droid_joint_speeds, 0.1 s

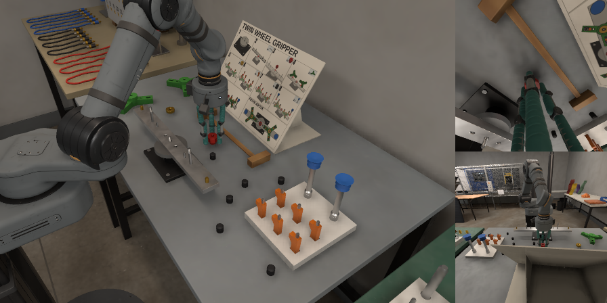R joints 33 -56 39 99 -13 48 -79, 553 71 876, 1 1 -100, 100 0 1, 34. Torso joints 742. Base. Camera 106 -686 1523, 43 65 -63, 83 -56 0

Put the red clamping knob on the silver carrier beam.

[-0.06, 0.00, -0.43, 0.05, -0.21, 0.53, -0.84, 0.83, 0.000, 0.000, 0.000, 0.00]
